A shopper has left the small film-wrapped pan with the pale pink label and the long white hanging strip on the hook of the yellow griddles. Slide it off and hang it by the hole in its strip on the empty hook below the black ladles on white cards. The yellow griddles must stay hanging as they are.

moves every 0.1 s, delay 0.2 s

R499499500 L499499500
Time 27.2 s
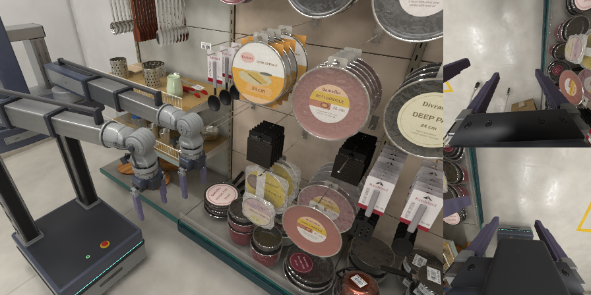C533 R448659406500600500439500421080e424596416 L478659430500600500561500579080e458596445

hold
R499502500e500503500 L499502500e500503500
R499506500e500507500 L499506500e500507500
R500510500e500511500 L500510500e500511500
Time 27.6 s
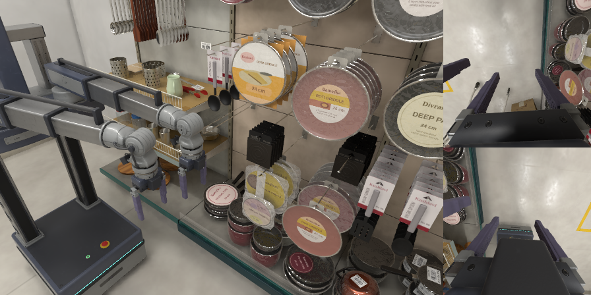C533 R448659406500600500439500421080e424596416 L478659430500600500561500579080e458596445

R500513500e500514500 L500512500e500514500
R499516501e500517500 L499516501e500517501
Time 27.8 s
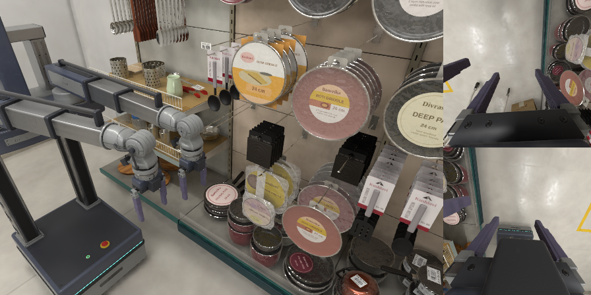C533 R448661406500600500439500421080e424598416 L478661430500600500561500579080e458598445

R499519501e499520501 L499519501e499520501
R499522501e500522500 L499522501e500522500
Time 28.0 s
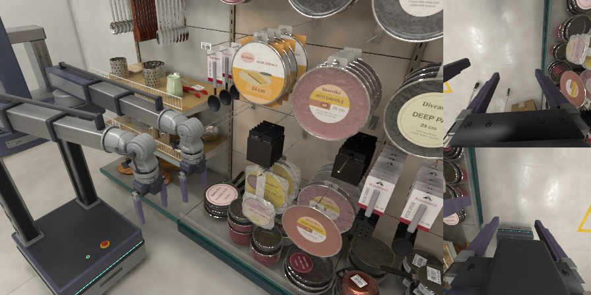C533 R448665406500600500439500421080e424602416 L478665430500600500561500579080e458602445

R500525500e500523500 L500525500e500523500
R500528500e500523500 L500528500e500523500
